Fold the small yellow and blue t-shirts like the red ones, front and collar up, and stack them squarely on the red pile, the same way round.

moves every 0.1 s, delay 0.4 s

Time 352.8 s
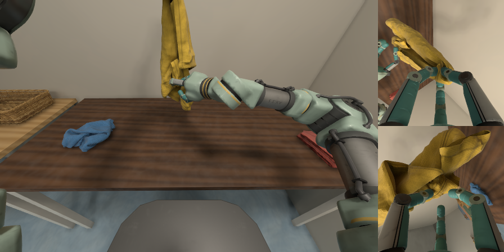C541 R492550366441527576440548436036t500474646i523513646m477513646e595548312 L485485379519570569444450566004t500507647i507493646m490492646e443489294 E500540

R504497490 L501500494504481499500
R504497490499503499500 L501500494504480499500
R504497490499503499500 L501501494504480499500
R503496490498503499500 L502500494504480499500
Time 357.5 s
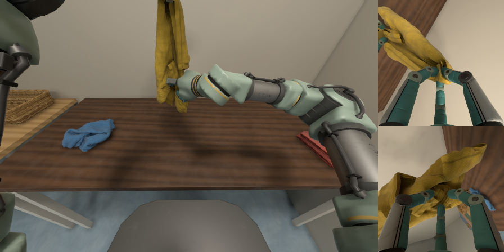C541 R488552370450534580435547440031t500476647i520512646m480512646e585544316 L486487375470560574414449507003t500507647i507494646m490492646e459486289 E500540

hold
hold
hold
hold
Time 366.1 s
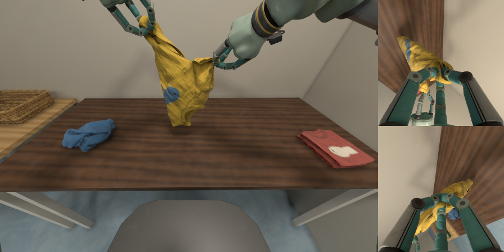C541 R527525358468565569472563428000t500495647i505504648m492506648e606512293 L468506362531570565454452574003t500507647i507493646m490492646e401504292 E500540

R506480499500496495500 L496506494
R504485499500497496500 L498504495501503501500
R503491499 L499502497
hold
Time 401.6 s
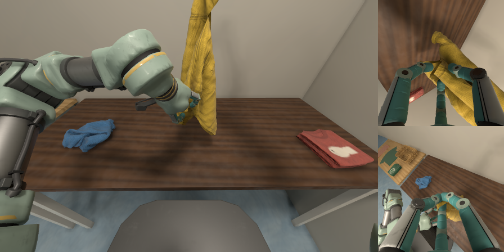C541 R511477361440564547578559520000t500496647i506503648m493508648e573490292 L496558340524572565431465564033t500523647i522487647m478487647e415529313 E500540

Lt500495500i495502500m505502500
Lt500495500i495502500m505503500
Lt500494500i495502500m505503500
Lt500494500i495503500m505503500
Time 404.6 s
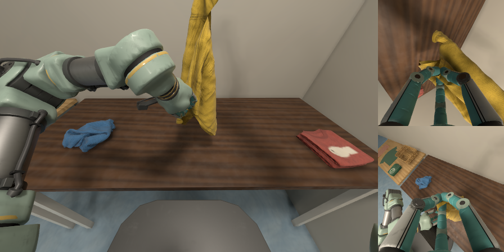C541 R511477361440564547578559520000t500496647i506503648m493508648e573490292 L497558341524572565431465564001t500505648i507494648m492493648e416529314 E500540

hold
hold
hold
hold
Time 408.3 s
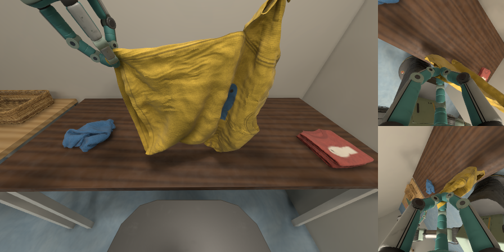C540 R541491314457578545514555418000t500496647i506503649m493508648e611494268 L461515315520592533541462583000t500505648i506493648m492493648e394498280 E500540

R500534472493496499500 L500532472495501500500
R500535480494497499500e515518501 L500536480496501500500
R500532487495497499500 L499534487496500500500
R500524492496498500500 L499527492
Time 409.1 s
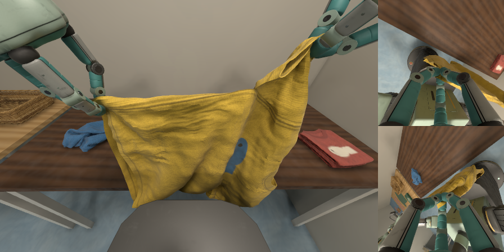C540 R541507295455584530520542412000t500496647i506503649m493508648e619502266 L461529295520595522547471583000t500505648i506493648m492493648e388505281 E500540

hold
R500499499
hold
hold
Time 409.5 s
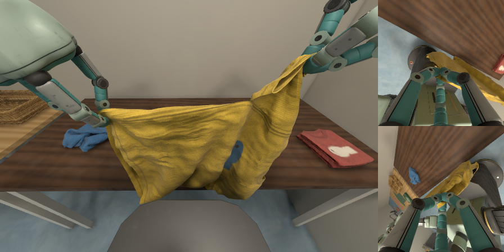C540 R541511294455585529520541411000t500496647i506503649m493508648e621504267 L461533294520596520547472584000t500505648i506493648m492493648e387508283 E500540

hold
R499499499
hold
hold
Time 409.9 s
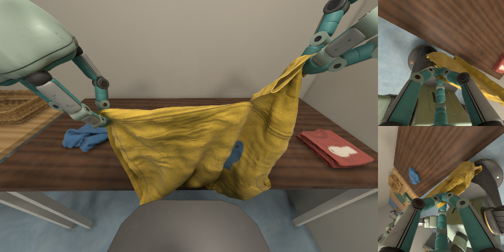C540 R541511294455585529521541411000t500496647i506503649m493508648e621504267 L461533294520596520547472584000t500505648i506493648m491493648e387508283 E500540

hold
hold
hold
hold
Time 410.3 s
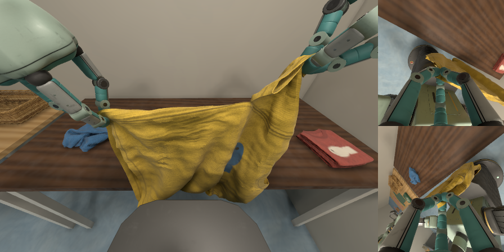C540 R541511294455585529521541411000t500496647i506503649m493508648e621504267 L461533294520596520547472584000t500505648i506493648m491493648e387508283 E500540

hold
hold
hold
hold
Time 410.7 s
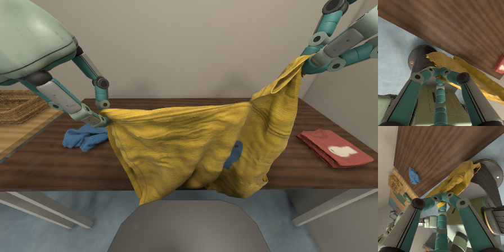C540 R541511294455585529521541411000t500496647i506503649m493508648e621504267 L461533294520596520547472584000t500505648i506493648m491493648e387508283 E500540

hold
hold
hold
hold
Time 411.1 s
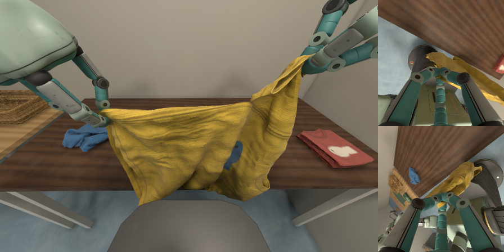C540 R541511294455585529521541411000t500496647i506503649m493508648e621504267 L461533294520596520547472584000t500505648i506493648m491493648e387508283 E500540

hold
hold
hold
hold
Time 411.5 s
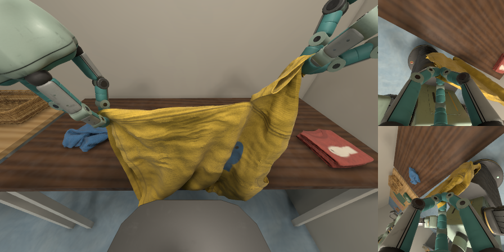C540 R541511294455585529521541411000t500496647i506503649m493508648e621504267 L461533294520596520547472584000t500505648i506493648m491493648e387508283 E500540

hold
hold
hold
hold
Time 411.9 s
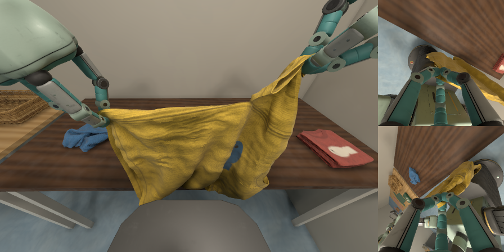C540 R541511294455585529521541411000t500496647i506503649m493508648e621504267 L461533294520596520547472584000t500505648i506493648m491493648e387508283 E500540

R500506499 L500507499
R500514500499500499500 L500515499
R500525501499500498500 L500527500499500500500
R499533504498500498500 L499535500
R499540506498500497500 L499542502498500500500
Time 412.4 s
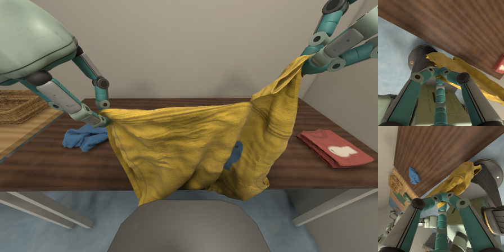C540 R541511294455585529521541411000t500496647i506503649m493508648e621504267 L461533294520596520547472584000t500505648i506493648m491493648e387508283 E500540

R499544509498500497500 L499545503498500500500
R500546511498500497500 L500546504497500500500
R500547513498500497500e507520509 L500546504
R500546514498500497500e506519509 L500544505497501499500
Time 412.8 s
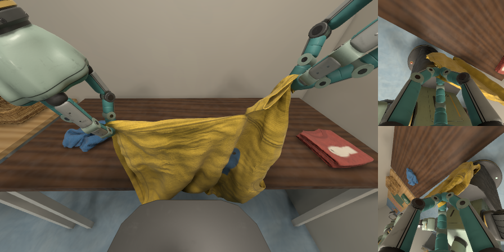C540 R540520295457586527521539411000t500496647i506503648m493508648e623509269 L461543295520596519547473584000t500505648i506493648m491493648e385514286 E500540

R500545516499500497500e504518510 L500542506
R499545518499501498500e503519512 L499539507498501500500
R499544519499502499500 L499538508
R500543522500504499500 L500535511500500501500
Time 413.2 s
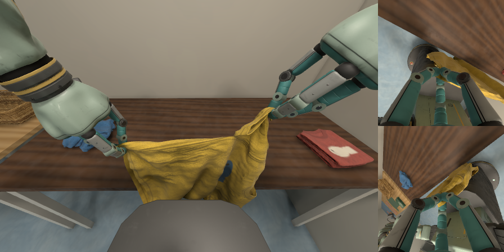C540 R541537299460588525523536410000t500496647i506503648m493508648e626516272 L461559296520597517547476585000t500505648i506493648m491493648e383524290 E500540

R500542524500506500500 L500533513
R500540527501507500500 L500530516501499501500
R500538530501507501500 L500528518
R500536532501507501500 L500527520501500501500
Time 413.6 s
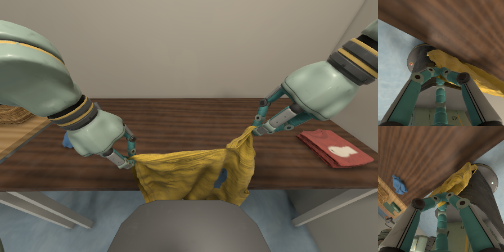C540 R541553306462590524522534409000t500496647i506503648m493508648e627523276 L461574299521597514548477585000t500505648i506493648m491493648e381533292 E500540

R500535533501507501500 L500525521501500501500
R499534534501507501500 L500523523502500501500
R499532536501507501500 L499522524
R500531537501507501500e491514516 L499521526502500501500
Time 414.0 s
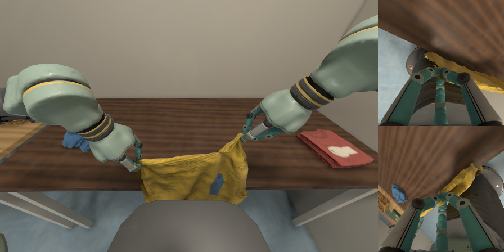C540 R541567316464589527515534407000t500496647i506503648m493508648e627530280 L461585305519597515548477585000t500505648i506493648m491493648e381540294 E500540

R500530538502507501500 L500520527e504508505
R500528539502507501500 L500518529502500501500e506506506
R500527540503507501500 L500516530503500501500e507508507
R500525541505507502500 L500515533504500501500
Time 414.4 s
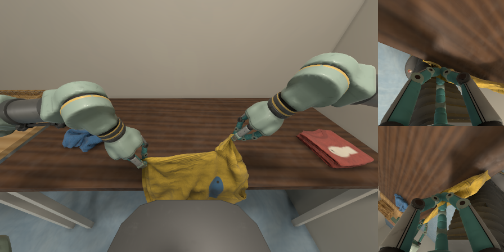C541 R540579329465589531507535407000t500496647i506503648m493508648e625536285 L461593313519597516548477585000t500505648i506493648m491493648e381545296 E500540

R500524542506507502500 L500514535505499501500
R500522542506507502500 L500513538505499501500
R500521543506506502500 L500511540505499501500
R500520544506506503500 L500511541505499502500
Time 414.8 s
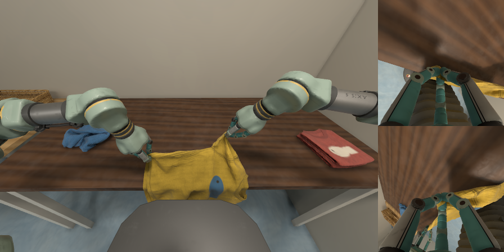C541 R541588341467588534500536407000t500496647i506503648m493508648e623539289 L461599323517597518548476584000t500505648i506493648m491493648e383546297 E500540

R500519545506506503500 L500510542506500502500
R500518545506507503500 L500510543506500501500
R500517545507507503500 L500510544506500501500
R500515545507506502500 L500510543506499501500
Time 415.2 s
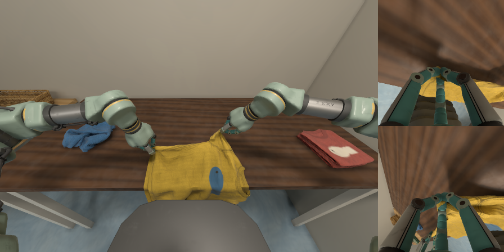C541 R541596356468585542492542410000t500496647i506503648m493508648e620546294 L461604336516596523548472583000t500505648i506493648m491493648e385550300 E500540

R500515545507505502500e480515517 L500509543506499501500
R500514546506504502500 L500509544506499501500
R500514546506504502500 L500509544506499502500
R500513546506504502500 L500509544507499502500
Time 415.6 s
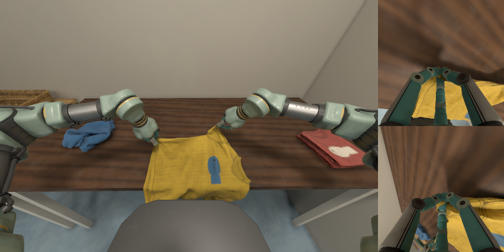C541 R541604374468580551483548414000t500496647i506503648m493508648e614554301 L461609353514595529548468581000t500505648i506493648m491493648e391553305 E500540

R500512545506504502500 L500508544507499502500i464524461
R500510542506504502500 L500508540506500501500
R500507536506503501500 L500506535506500501500
R500505527505502501500 L499504527
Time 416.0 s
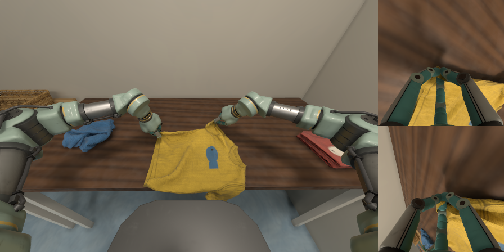C541 R541609391469576558478553419000t500496647i506503648m493508648e606559306 L461612369512593535548463580000t500505648i505494647m491494648e397555309 E500540

R500503519 L500501519504500501500
R500501510502501501500 L500500510
R500499504
R500498500501501500500
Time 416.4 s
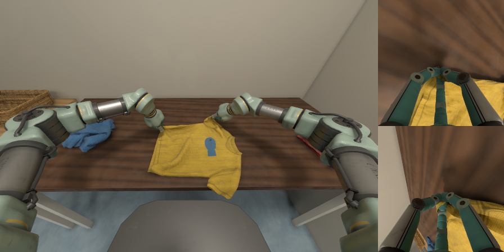C541 R541613405470571564474558423000t500496647i506503648m493508648e599564310 L461615383511590541548459577000t500505648i505494647m491494648e403558312 E500540

hold
hold
hold
hold
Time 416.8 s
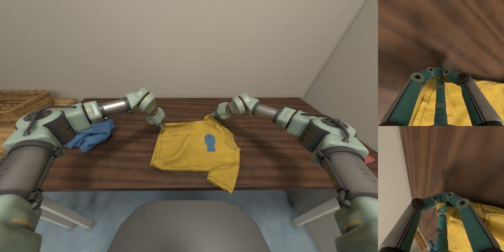C541 R541614409470569565472559424000t500496647i506503648m493508648e597565311 L461616387510589544548457576000t500505648i505494647m491494648e404559313 E500540

hold
R499497498
hold
hold
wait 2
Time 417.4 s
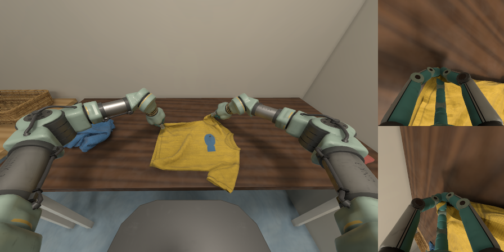C541 R541614409471569566472560425000t500496647i506503648m493508648e597565311 L461616387510589544548457576000t500505648i505494647m491494648e404559313 E500540

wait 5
R499501500t500528478i464479463m535476464 L500501500t500470478i468522467m537522465
R499503501t500509490i482490483m518486483 L500502501t500491490i487511485m518511484
R500504501t500485499i507505496m493500496 L499504502t500517498i513496497m491496496
R501504501t500483500i517511499m484506499 L499503502t500525499i523490500m481490499
R502502502t500477502i519514501m482508500 L499502502t500528501i525487502m479487500
R501500502t500487501i514509502m487507502 L499499501t500515501i515491502m486491502
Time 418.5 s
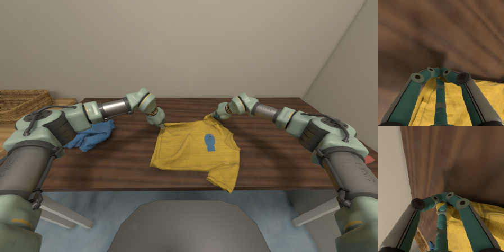C541 R541614410471569566472560425000t500495647i506503648m493508648e596565312 L461616387510589544548457576000t500505648i505494647m491494648e404559313 E500540

R502497503t500495501i505503501m495503501 L497497502t500504500i505497500m495497500
R503495503m500501500 L496495502
R505491504t500501500m501500500 L494492503i499501500
R506488504 L494489503
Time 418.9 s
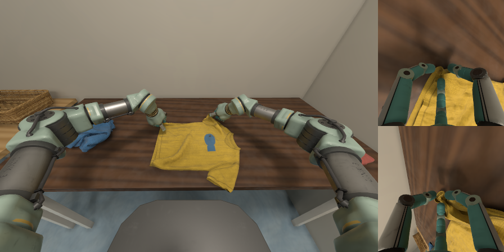C541 R541616411471569566472560425034t500474646i521513646m478512646e596566312 L461618388510589544548457576045t500532646i526485646m474485646e405560313 E500540

R507484504 L493484503
R508481503 L492481502
R509476500 L492476499
R508474496 L493474496
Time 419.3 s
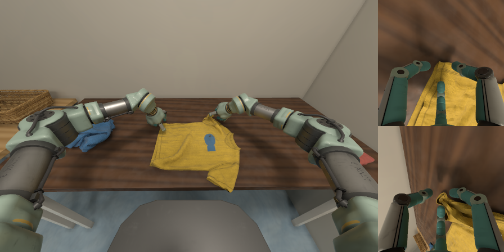C541 R542615412471569566472560425040t500473647i524514647m476514646e595566312 L460617389510589544548457576049t500533646i528484646m472484646e404559313 E500540

R506480495 L496480495
R502488496 L498489496
hold
hold
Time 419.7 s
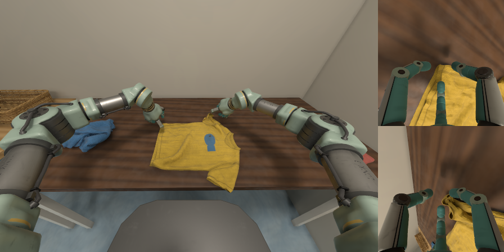C541 R545608413471569566472560425039t500473647i524514647m476514647e596561312 L457610390510589544548457576048t500533646i528484646m472484646e403555312 E500540

hold
hold
R501494496499499498500 L501495497499499500500
R502490493497497495500 L501491495497499500500
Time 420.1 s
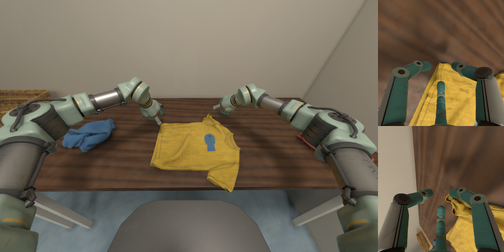C541 R546604413471569566472560425039t500473647i524514647m476514647e597560312 L456606389510589544548457576048t500533646i528484646m472484646e402553312 E500540

R503485487495495491500 L501487491495500501500
R503483482494494488500 L501484487494500502500
R504481475492493486500 L501483483493500502500
R505482469491492485500 L502484479493500503500
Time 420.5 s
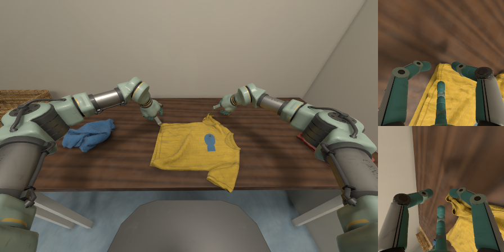C541 R546604412471570565473560424039t500473647i524514647m476514647e597559312 L456606389510590543548458577048t500533646i528484646m472484646e402552312 E500540

R505485463491491485500 L503487475492500503500
R506489460491491485500 L503490472492500503500
R506493458490490486500e505475493 L503494471492500502500
R506497457489489488500e505478493 L503497470492500502500
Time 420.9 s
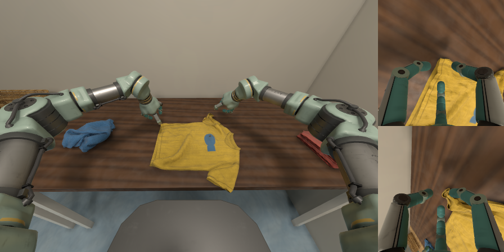C541 R548599406477578558487556418039t500473647i524514647m476514647e598550311 L457601385508593537549464580048t500533646i528484646m472484646e403547312 E500540

R507499454488488490500 L504499468492500502500
R507501450488488491500 L504500465492500502500
R507502447488488492500 L505501463492500501500
R507504445488489492500 L505502462493499501500
